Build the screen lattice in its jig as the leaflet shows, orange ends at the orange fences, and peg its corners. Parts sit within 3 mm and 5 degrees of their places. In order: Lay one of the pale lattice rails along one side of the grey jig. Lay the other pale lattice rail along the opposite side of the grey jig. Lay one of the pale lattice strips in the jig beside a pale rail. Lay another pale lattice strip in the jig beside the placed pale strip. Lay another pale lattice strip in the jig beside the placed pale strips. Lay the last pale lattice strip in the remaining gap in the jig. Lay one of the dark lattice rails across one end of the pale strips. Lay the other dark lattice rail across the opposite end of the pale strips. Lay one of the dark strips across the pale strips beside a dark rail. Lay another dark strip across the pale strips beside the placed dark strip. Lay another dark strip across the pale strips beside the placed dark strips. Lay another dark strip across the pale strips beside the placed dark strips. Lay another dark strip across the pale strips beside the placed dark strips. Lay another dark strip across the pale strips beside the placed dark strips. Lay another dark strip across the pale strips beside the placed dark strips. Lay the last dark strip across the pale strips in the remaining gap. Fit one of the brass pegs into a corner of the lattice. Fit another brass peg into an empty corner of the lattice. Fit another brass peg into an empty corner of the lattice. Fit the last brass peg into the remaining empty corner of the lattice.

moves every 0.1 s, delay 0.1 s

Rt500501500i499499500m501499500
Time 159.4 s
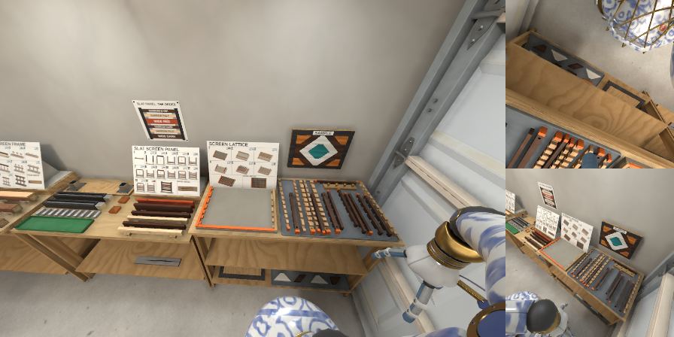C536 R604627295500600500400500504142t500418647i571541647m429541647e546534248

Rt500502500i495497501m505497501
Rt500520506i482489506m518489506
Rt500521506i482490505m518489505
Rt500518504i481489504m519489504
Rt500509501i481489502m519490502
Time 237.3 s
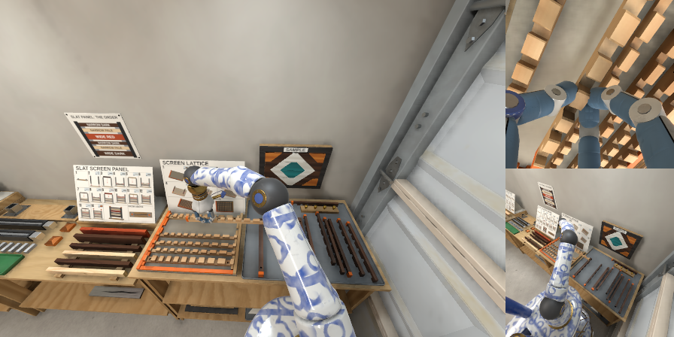C536 R451658368504600497494497400004t500480645i505502646m495502646e512575324

B501538498
B501542498
B501544498
B501543498
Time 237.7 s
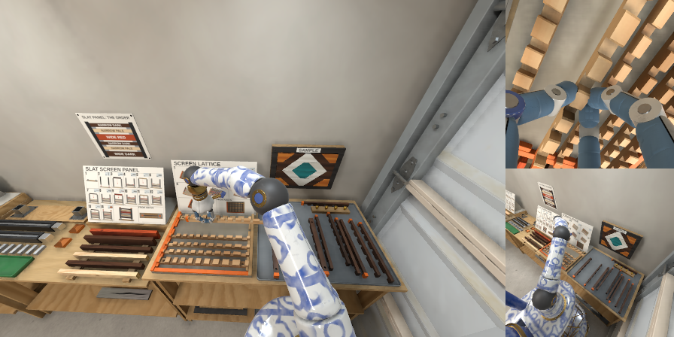C536 R451658368504600497494497400004t500480645i505502646m495502646e515575324

B501539498
B501531498
B501520499
B500510500
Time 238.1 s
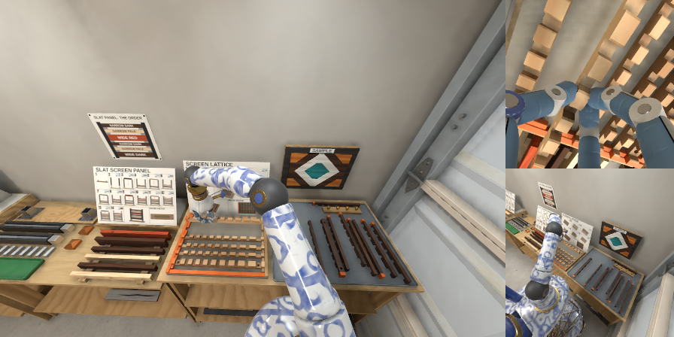C536 R451658368504600497495497400004t500480645i505502646m495502646e514575324

R501499500
hold
hold
hold
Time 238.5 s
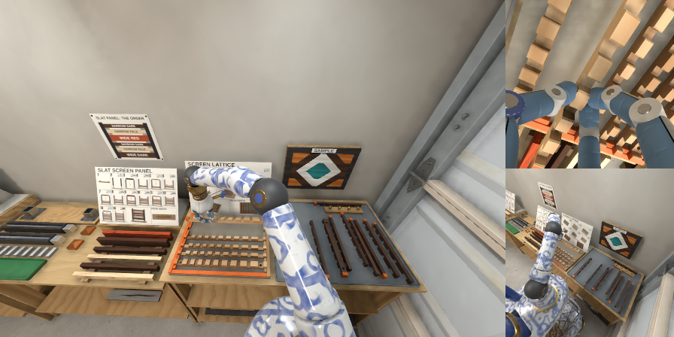C536 R451658368504600497494497400004t500480645i505502646m495502646e512575324

hold
R499505498
R497512496
R496520496500499500500
R497524497
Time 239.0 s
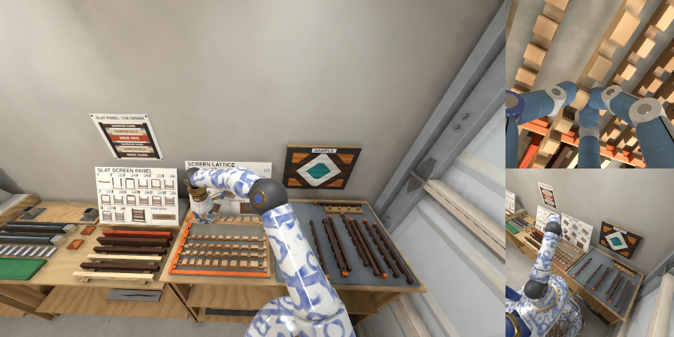C536 R450661367504600497494497400004t500480645i505502646m495502646e512576324

R499521499
R500516499
R500508500
hold
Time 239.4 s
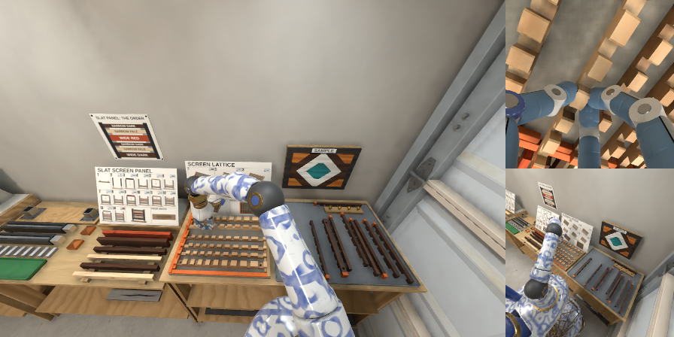C536 R449670366504600497495497400004t500480645i505502646m495502646e510579326

hold
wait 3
R500500499
hold
hold
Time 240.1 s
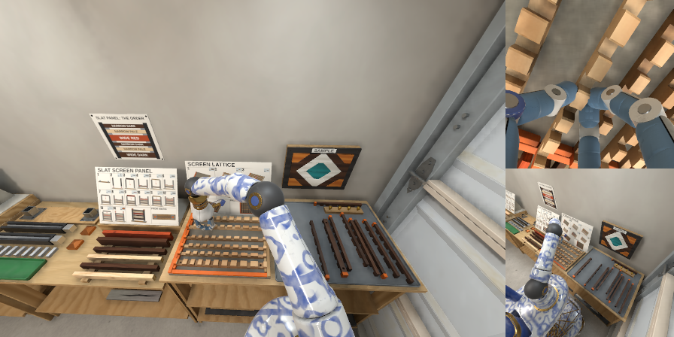C536 R449670366504600497495497400004t500480645i505502646m495502646e510579326

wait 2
R499501500
R499502501
R500504501
R501504500
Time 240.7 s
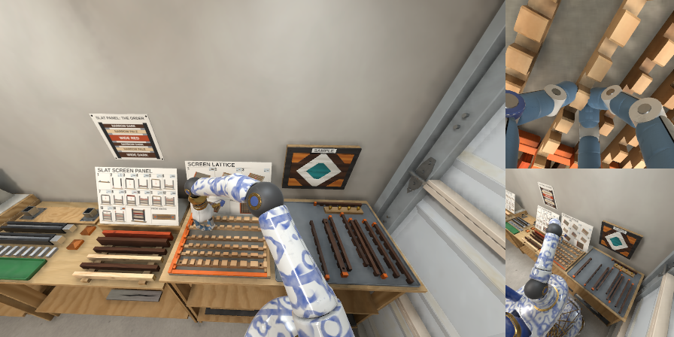C536 R449671366504600497495497400004t500480645i505502646m495502646e510580326

R501503500
R501502500
R501502499
R500501498
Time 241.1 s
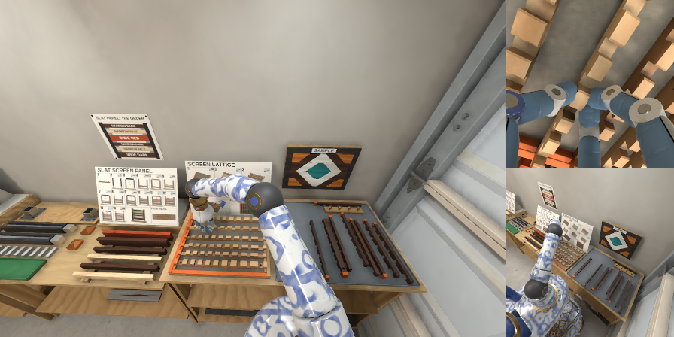C536 R449672366504600497495497400004t500480645i505502646m495502646e510580326

R498501499
R498501500
R498502501
R499502501
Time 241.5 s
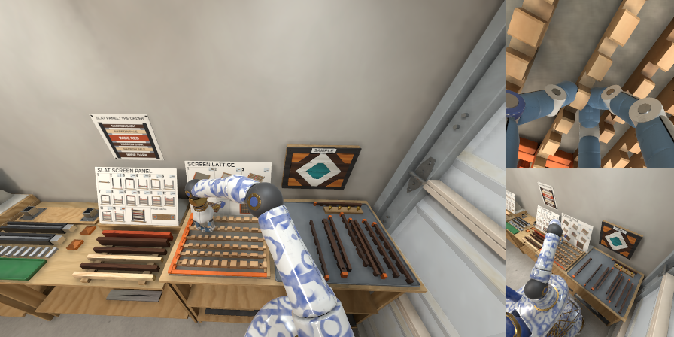C536 R449673366504600497495497400004t500480645i505502646m495502646e510581326

R499504500
R500504500
hold
hold
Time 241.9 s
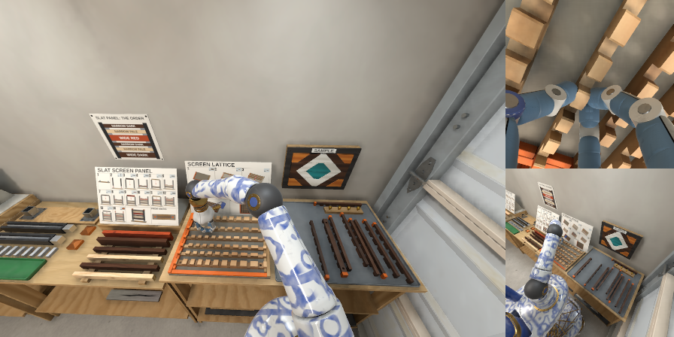C536 R449674366504600497495497400004t500480645i505502646m495502646e510581327

hold
Rt500505497i488494493m512494492
Rt500488499i502502501m498502501
Rt500490498
R500500500t500491497
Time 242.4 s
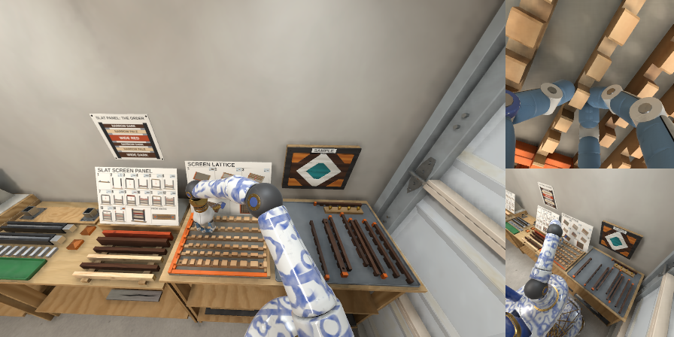C536 R449674366504600497495497400011t500474645i507503647m494503647e510581327

Rt500491501
Rt500494503
Rt500497503
hold
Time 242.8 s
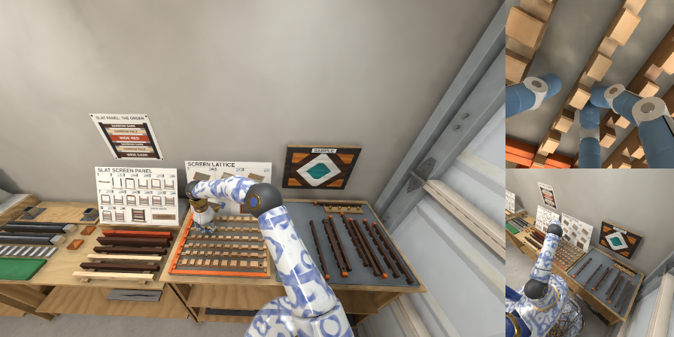C536 R449675366504600497495497400019t500464646i508504647m493504647e510581327

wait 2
R500495499
R500490499
R500484499
R502481499500501500500
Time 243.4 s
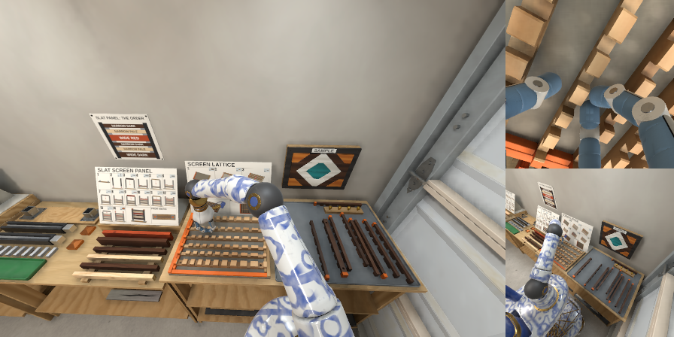C536 R449673366504600497495497400019t500465646i508504647m493504647e510580326

R511486499500506500500
R523493498500512500500
R541498496500520501500
R557499493500527501500
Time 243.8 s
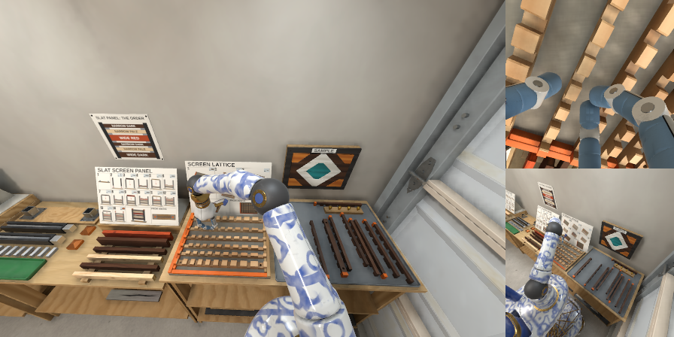C536 R454667366504600497487497401019t500465646i508504647m493504647e514575325

R567500492500532501500
R569500492500534501500
R569500493500535500500
R570499493500535500500
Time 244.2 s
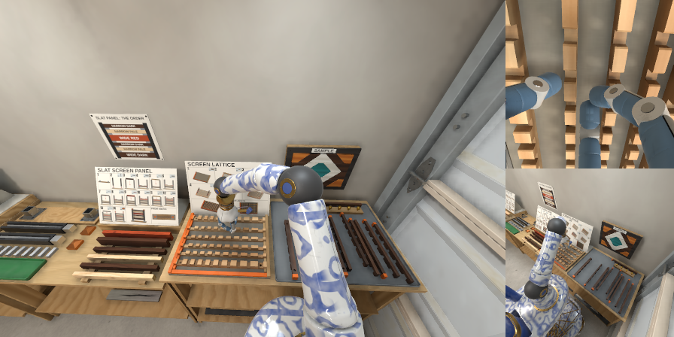C536 R479667363500600497446498416019t500465646i508504647m493504647e530561319

R568499493500534500500
R569500492500534500500
R568501492500534499500
R568502493500534499500
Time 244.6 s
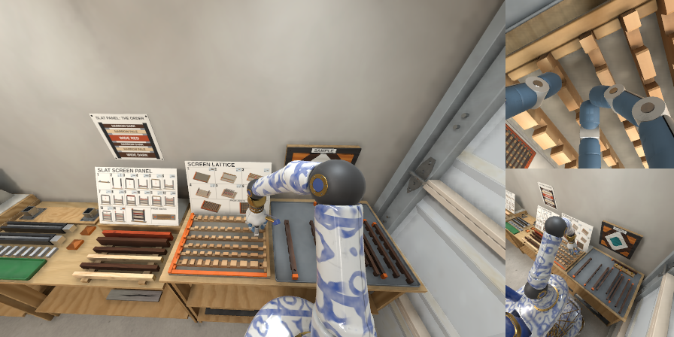C536 R508667360498600498412498452019t500465646i508504647m493504647e543551309

R562507494500531499500
R553512494500526499500
R535511496500517499500
R519508498500509499500
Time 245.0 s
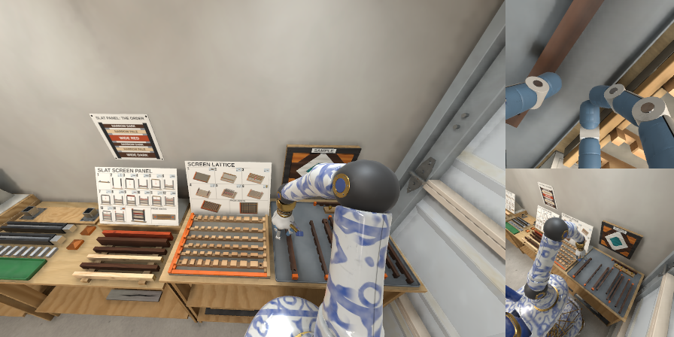C536 R536671357498600499400498499019t500465646i508504647m493504647e552548304

R507504499
R501501500500501499500
hold
hold
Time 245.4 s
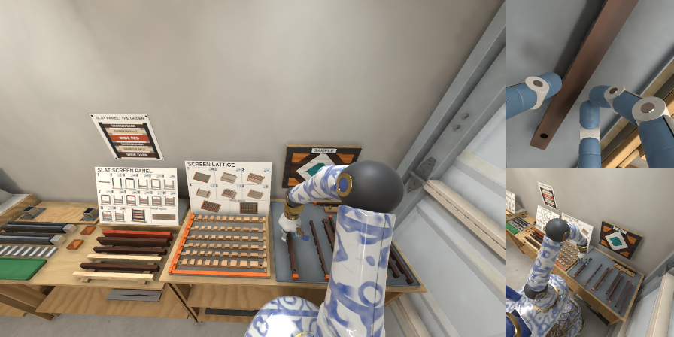C536 R539672357499600499400499505019t500465646i508504647m493504647e552549304

R501503499500499500500
R501506498501498500500
R501509498
R501510499
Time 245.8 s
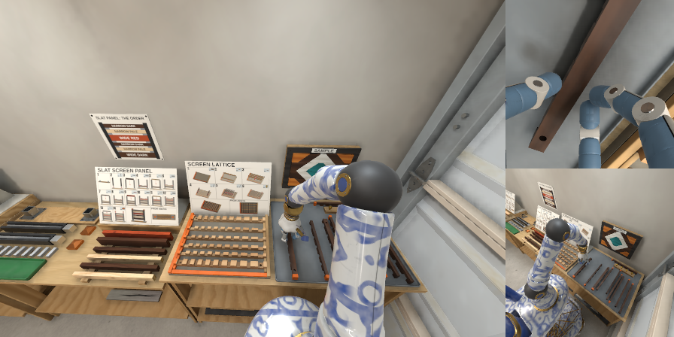C536 R539674356499600500400499503019t500465646i508504647m493504647e552549305

R501510500
R500507500
R500504500
hold
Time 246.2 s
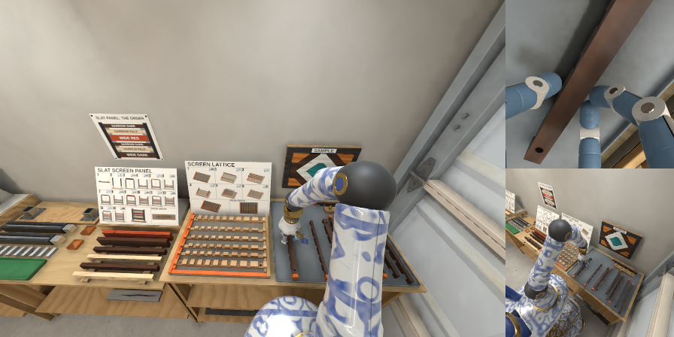C536 R539677356499600500400499503019t500465646i508504647m493504647e552551307

hold
hold
Rt500504501i496498500m504498500
hold
Rt500505500
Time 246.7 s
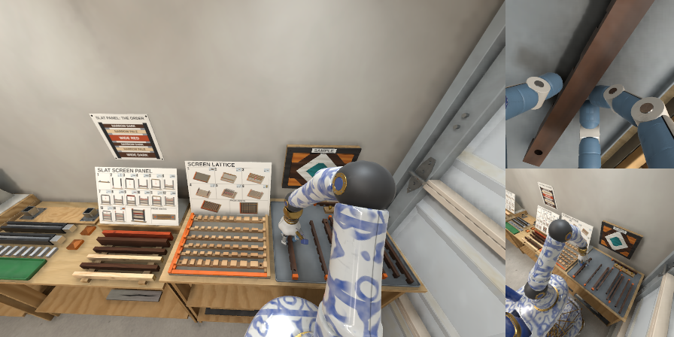C536 R539678356499600500400499503017t500466647i507503647m493504648e552551307

Rt500506500
Rt500506498i491496495m509496495
R500499500t500515495i480489486m520489486
R500495500t500523489i470484474m530483474
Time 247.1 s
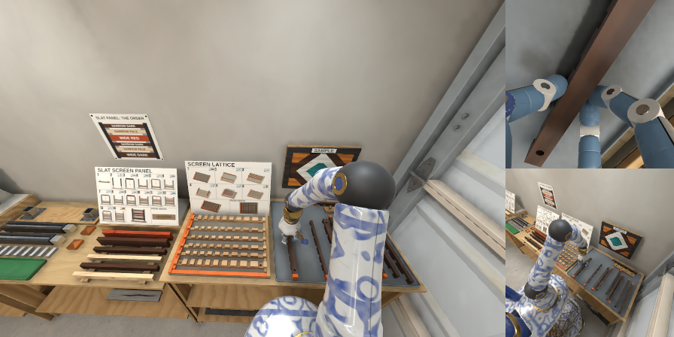C536 R540678356499600500400499503013t500470647i506503648m494503648e552551307

R499489500t500525488i468482471m532482470
R498475500t500525488i468483471m532482471
R494463500
R482462501499500501500
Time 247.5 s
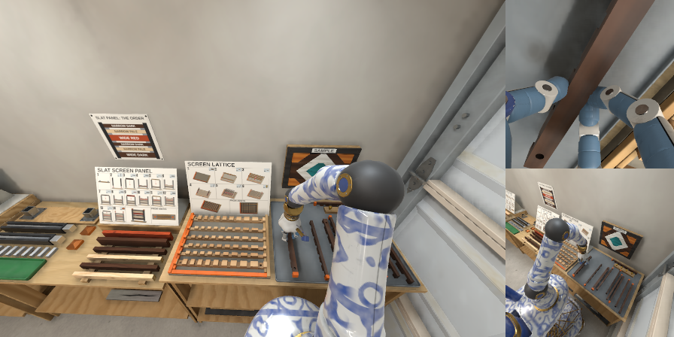C536 R538668356499600500400499503010t500472646i505502647m495502647e551546301

R466468502
R449481504
R438492504
R434498505499500501500
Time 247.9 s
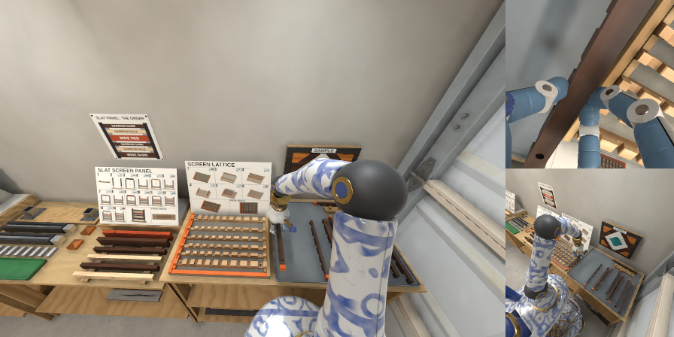C536 R523659357499600499400499503010t500472646i505502647m495502647e546544298

R432499505499500501500
R432500504499500501500
R432500504
R432500504
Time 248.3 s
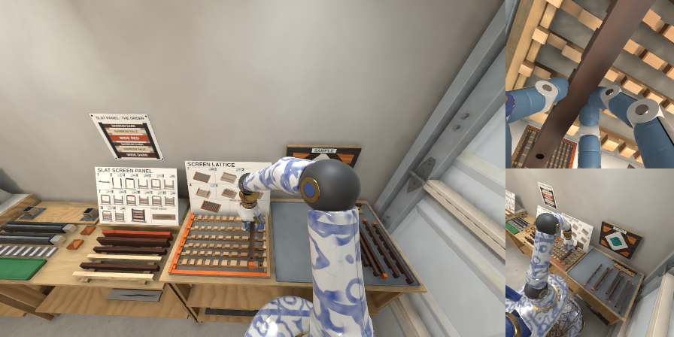C536 R494659359499600497400499503010t500472646i505502647m495502647e535549305

R432499505500500501500
R432499505
R433500504499500501500
R432500504
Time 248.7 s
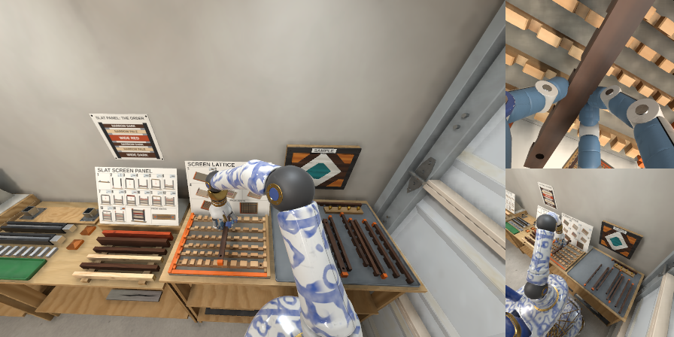C536 R462659361498600496400499503010t500472646i505502647m495502647e517560314

R432500505
R434501505
R438504504
R452511503500500502500
